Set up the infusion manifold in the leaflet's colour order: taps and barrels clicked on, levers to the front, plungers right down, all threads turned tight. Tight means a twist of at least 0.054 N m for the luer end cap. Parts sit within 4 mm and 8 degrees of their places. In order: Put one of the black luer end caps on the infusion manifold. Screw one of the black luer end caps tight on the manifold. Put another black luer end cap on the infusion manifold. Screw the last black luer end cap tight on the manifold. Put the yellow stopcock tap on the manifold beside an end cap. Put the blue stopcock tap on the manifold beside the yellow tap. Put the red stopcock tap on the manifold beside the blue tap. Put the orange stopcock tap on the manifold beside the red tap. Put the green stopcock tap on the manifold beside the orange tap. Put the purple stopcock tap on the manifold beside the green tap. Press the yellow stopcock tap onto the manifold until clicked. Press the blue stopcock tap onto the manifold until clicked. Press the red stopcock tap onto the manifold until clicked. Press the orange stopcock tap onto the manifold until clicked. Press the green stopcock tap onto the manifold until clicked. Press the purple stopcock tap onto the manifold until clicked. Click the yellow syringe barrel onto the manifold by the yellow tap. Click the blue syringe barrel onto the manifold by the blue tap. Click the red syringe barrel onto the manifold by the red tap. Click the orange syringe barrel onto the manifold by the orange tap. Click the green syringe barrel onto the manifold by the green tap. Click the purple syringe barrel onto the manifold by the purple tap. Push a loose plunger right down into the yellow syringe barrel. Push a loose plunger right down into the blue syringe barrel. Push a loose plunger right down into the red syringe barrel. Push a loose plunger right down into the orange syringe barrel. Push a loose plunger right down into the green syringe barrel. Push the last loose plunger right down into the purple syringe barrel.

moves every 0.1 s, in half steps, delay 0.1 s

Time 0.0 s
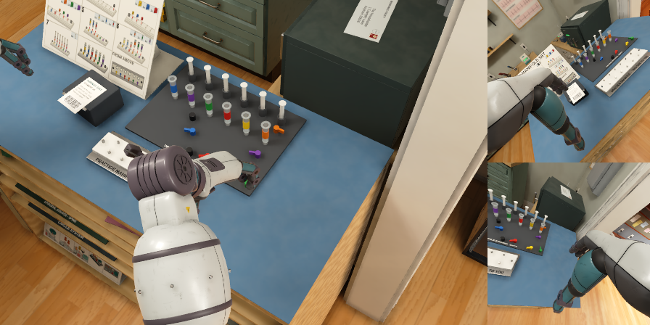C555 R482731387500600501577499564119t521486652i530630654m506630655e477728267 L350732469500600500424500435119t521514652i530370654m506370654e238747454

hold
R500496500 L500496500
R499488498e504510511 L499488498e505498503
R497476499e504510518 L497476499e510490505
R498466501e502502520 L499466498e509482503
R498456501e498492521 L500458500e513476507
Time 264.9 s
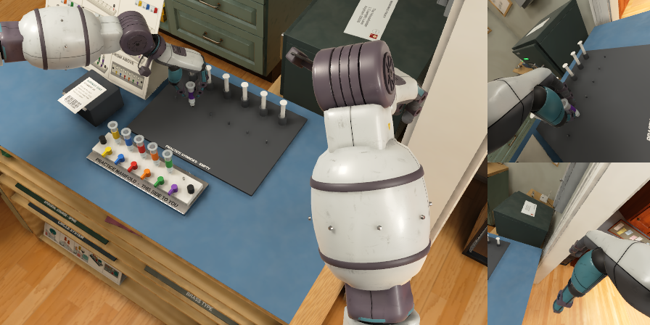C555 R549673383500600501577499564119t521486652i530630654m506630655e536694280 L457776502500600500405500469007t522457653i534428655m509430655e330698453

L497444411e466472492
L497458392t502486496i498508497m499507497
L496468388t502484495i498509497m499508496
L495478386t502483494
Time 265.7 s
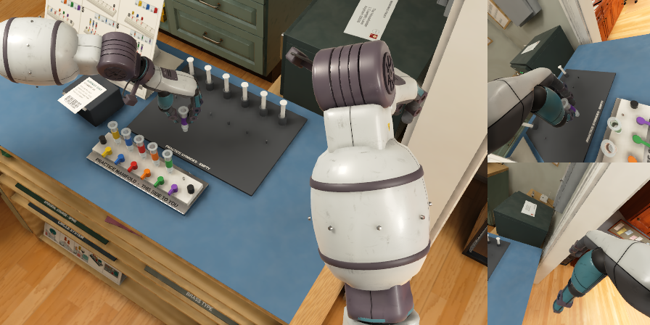C555 R549673383500600501577499564119t521486652i530630654m506630655e536694280 L456761463500600501405500469006t522456653i534428655m509431654e318692450

L496512390
L497520411
L498528435
L498538467
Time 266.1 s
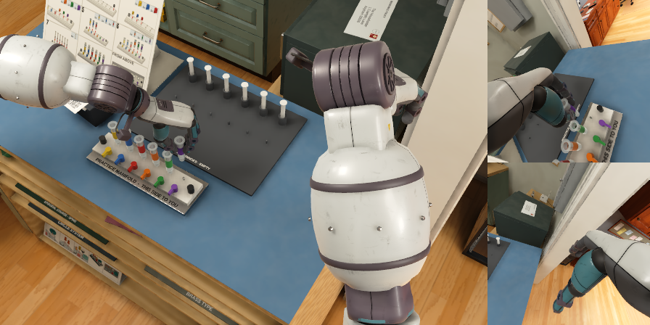C555 R549673383500600501577499564119t521486652i530630654m506630655e536694279 L455762441500600500405500469007t522456653i533428654m509431654e317692450

L500540487e509506503
L500534500t502489497i499507498m500505498
L500522500
L501510502
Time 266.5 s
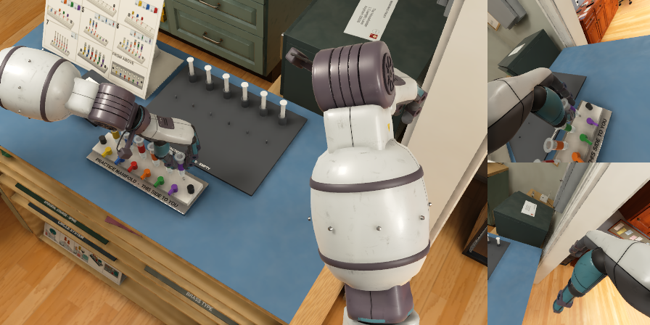C555 R549674383500600500577500564119t521486652i530630654m506630655e536695280 L455770437500600500405500469007t522456653i533428654m509431654e319694451

hold
L500504500
hold
hold
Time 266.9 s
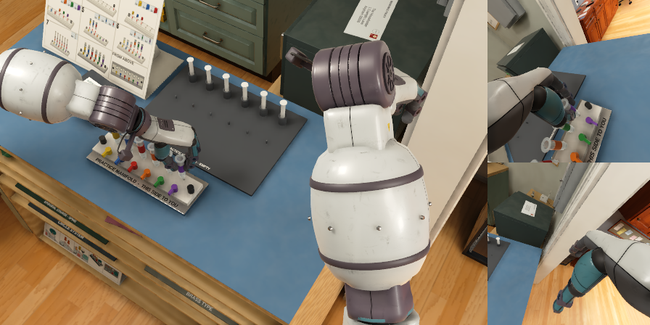C555 R549673383500600501577499564119t521486652i530630654m506630655e536695280 L455771437500600500405500469007t522457653i534427655m509431654e319694451

hold
hold
L499502503499500498500
L499506503499500496500
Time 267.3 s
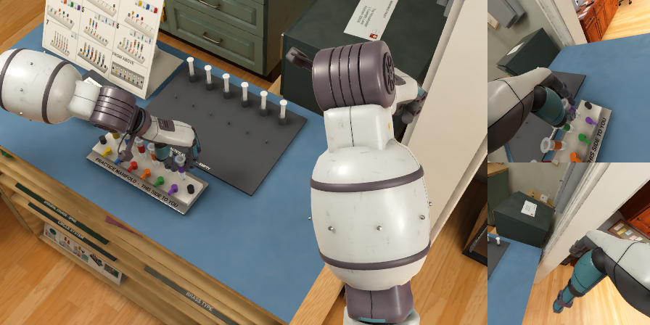C555 R549673383500600501577499564119t521486652i530630654m506630655e536695280 L455772437500600500405500469007t522457653i534427655m509431654e319694451

L499512503499500496500
L501516502
L501518502
L500516500t501487496i499508497
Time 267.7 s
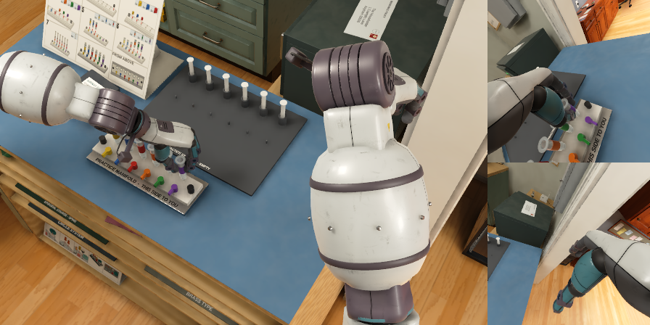C555 R549673383500600501577499564119t521486652i530630654m506630655e536695280 L455774437502600499405502469007t522457653i534428655m509431654e318696451

L498514501t501485496i499509497m499506498
L498512501500500500500t501484494m499507497
Lt501483494i498509497
L500510500500500500500
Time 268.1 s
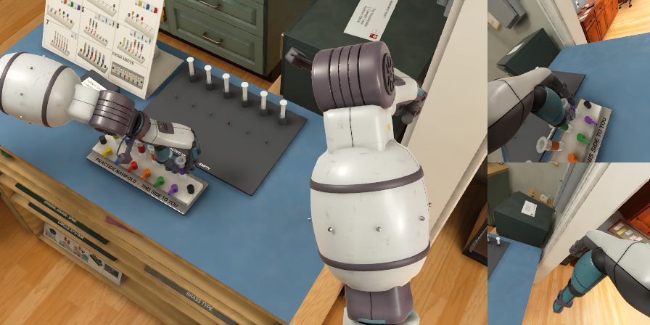C555 R549673383500600501577499564119t521486652i530630654m506630655e536695280 L455775437503600500405502469006t522456653i535428654m509431654e318696451

hold
hold
L498518501t502479493i497512496m500509496
L496524501t502478492i497513495
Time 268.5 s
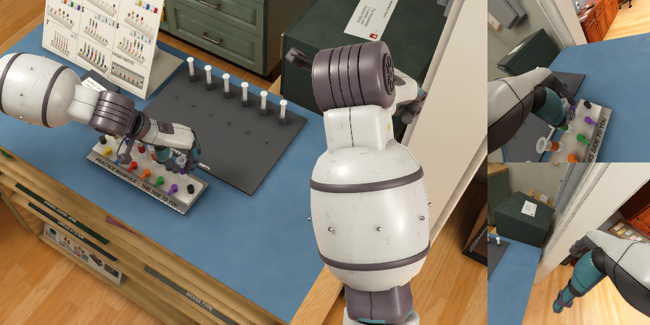C555 R549673383500600501577499564119t521486652i530630654m506630655e536695280 L455775437503600500405503470006t522456652i534428654m509431654e318696451

L496530501t503477492m499510496
L494534502i497512496m499511495
L496532501
hold
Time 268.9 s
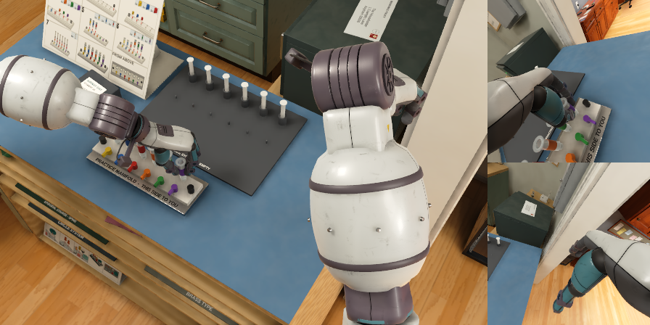C555 R549673382500600501577499564119t521486652i530630654m506630655e536695280 L455777437503600500405503470005t522456652i534428654m508432654e318697451

hold
L499514503
L501506502t502479493i498511496m499509496
L501498502
L503492501e500492500
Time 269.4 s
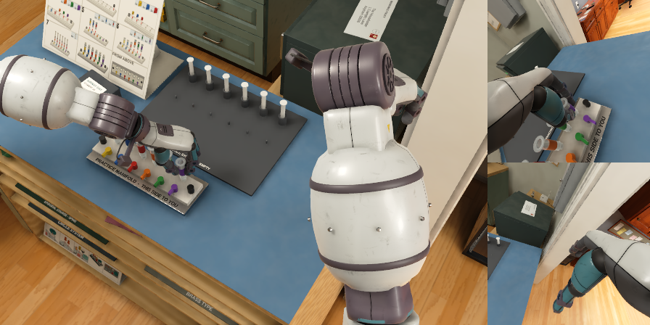C555 R549673383500600501577499564119t521486652i530630654m506630655e536695280 L455776437503600500405503470006t522456653i533428654m508433654e318697451

Le500492500
L500494500t502480493i498510496m500507496
Lm500508496
hold
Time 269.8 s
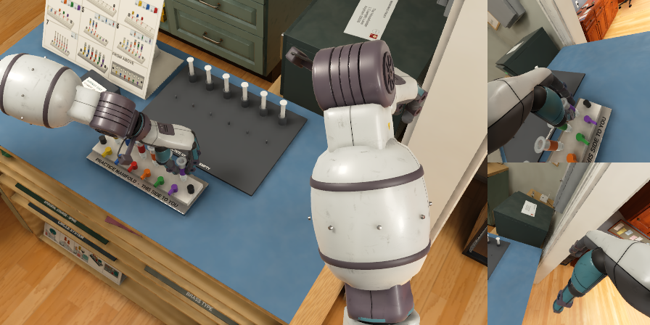C555 R549673383500600501577499564119t521486652i530630654m506630655e536694279 L455776437502600499405502469006t522456653i534427655m508432654e318697451

hold
L499500498
L497502499t501485495i499508497m500506497
Lt500495499i500503499m500502499
L497502499t500501500i500499500m500499500
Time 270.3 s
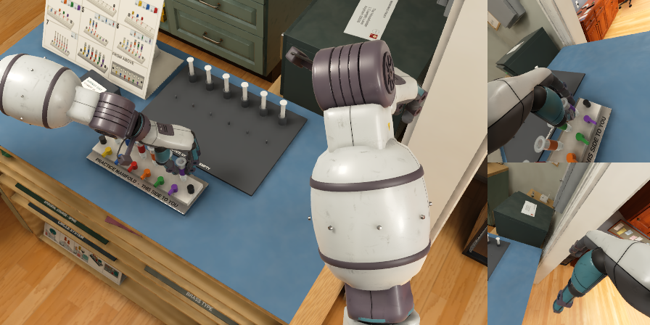C555 R549673383500600501577499564119t521486652i530630654m506630655e536694279 L455776437503600500405502469006t522456653i534427654m509432654e318697451

hold
Lt500501500i499499500m500499500
Li499499500m500499500
Lt500503500i500497500m500497500
Lt500507500i500493500m500490500
Lt499510500i500489500m500484500
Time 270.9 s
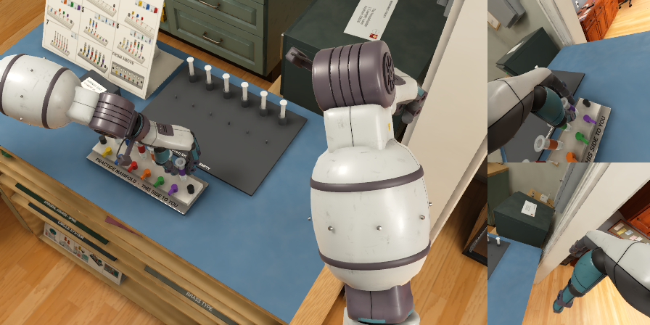C555 R549673383500600501577499564119t521486652i530630654m506630655e536694279 L455776437503600500405502469011t522458653i534424655m509430654e318697451

Li500492500m500486500
Li500497500m500494500
Lt500501500i500501500
hold
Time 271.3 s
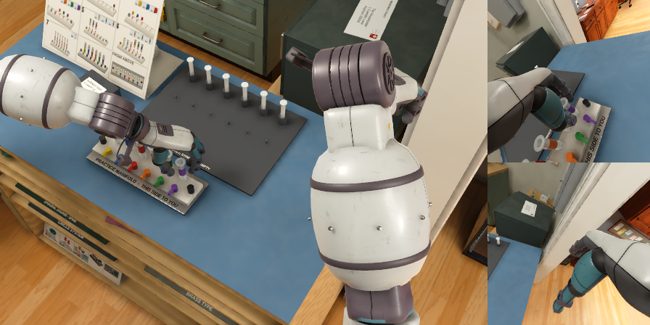C555 R549673383500600501577499564119t521486652i530630654m506630655e536694279 L455776437502600500405502469032t521468653i534415655m509415654e318697451

hold
L500498500
L500490500
L500476500
L500452500
L501434502i500501500m501501500e489476497
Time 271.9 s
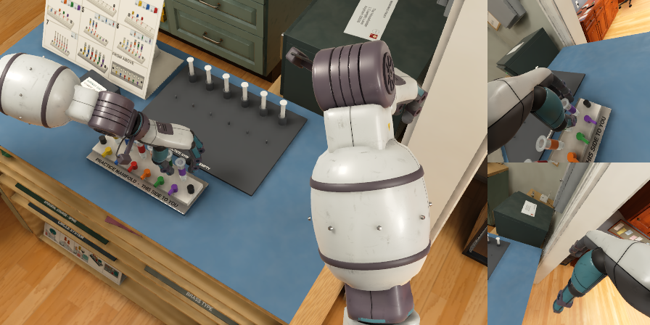C555 R549673383500600501577499564119t521486652i530630654m506630655e536694279 L455774437502600500405502469032t521468653i534416655m509416654e318696451

L502426518500498500500t500497500i500502500e492472496
L499432538500496500500t501493498i500504499m500502499
L500440567500492500500t500499500i500501500m500501500
L499456590501490502500t500502500i500499500
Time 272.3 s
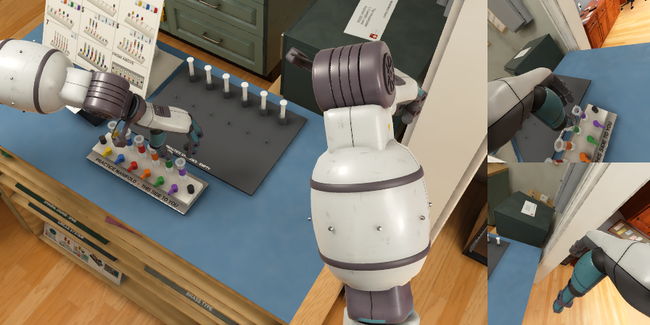C555 R549673383500600501577499564119t521486652i530630654m506630655e536694280 L455760440503600500405503468028t522465653i534418655m509417654e315692450

L500470605499488503500
L500480611501488502500e504490501
L500488611500488500500
L500490611502488499500
